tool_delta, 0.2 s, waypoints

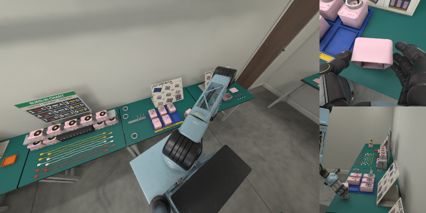R 350 1054 696, -51 67 54, 76 5 65, 100, tips 0 -63 176, 30 61 178, 0 61 178, -30 60 178. Camera 1935, 0 80 60, 100 0 0

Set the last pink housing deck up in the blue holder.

R503501502499479501501t500500500i500500500m500500500r500500500
